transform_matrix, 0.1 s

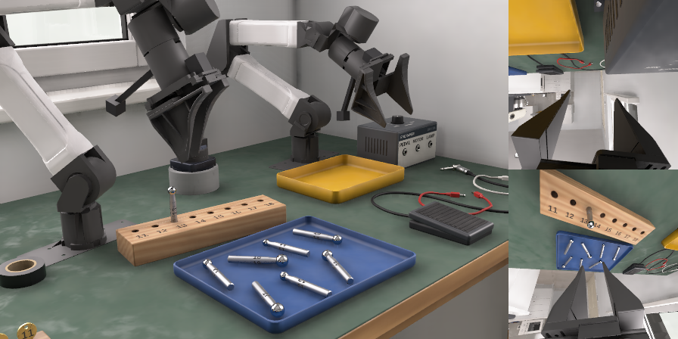R 218 -212 152, 44 15 -88, -33 94 0, 31. L 284 305 126, 85 -13 -50, 27 94 21, 75. Camera 831 -766 357, -63 72 -28, 76 65 -3
right matrix: -0.836 -0.327 0.441 0.218 -0.291 0.945 0.150 -0.212 -0.466 -0.002 -0.885 0.152; gripper: 0.031
left matrix: -0.445 0.267 0.855 0.284 0.314 0.940 -0.130 0.305 -0.839 0.211 -0.502 0.126; gripper: 0.075

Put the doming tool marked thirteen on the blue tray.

right matrix: -0.836 -0.301 0.458 0.183 -0.267 0.954 0.140 -0.217 -0.479 -0.005 -0.878 0.148
left matrix: -0.445 0.267 0.855 0.284 0.315 0.940 -0.130 0.305 -0.839 0.211 -0.502 0.126
